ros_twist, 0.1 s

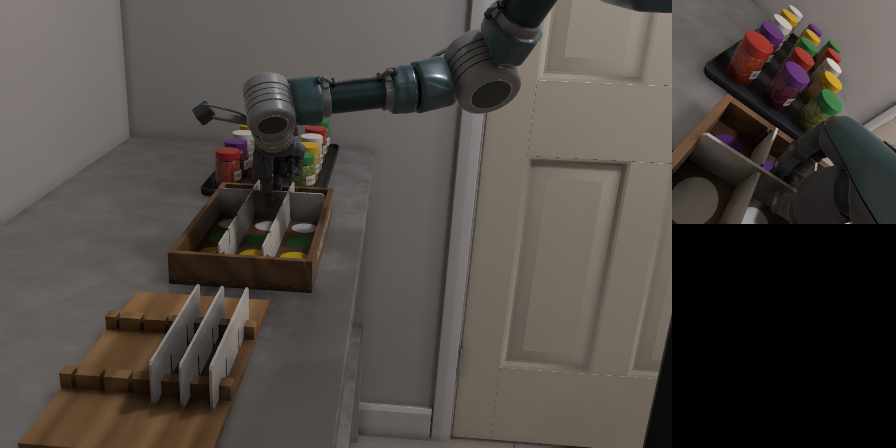R 504 -383 52, 3 -12 -99, 2 -99 12, 3, tips 14 37 124, 23 55 126, 6 55 125, -10 42 56, -22 42 51. Base. Camera 283 761 446, 9 -93 -36, -99 -10 3

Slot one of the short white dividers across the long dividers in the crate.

twist: {linear: {x: 0.000, y: 0.011, z: 0.113}, angular: {x: 0.00, y: 0.00, z: 0.00}}
gripper: {position: 0.013}
thumb: {thumb_x: 0.005, thumb_y: -0.010, thumb_z: 0.000}
index: {index_x: 0.000, index_y: 0.026, index_z: 0.000}
middle: {middle_x: 0.000, middle_y: 0.022, middle_z: 0.000}
ring: {ring_x: 0.002, ring_y: -0.015, ring_z: 0.022}
little: {little_x: 0.002, little_y: -0.020, little_z: 0.021}
cmd_vel: {linear: {x: 0.000, y: 0.000}, angular: {z: 0.00}}
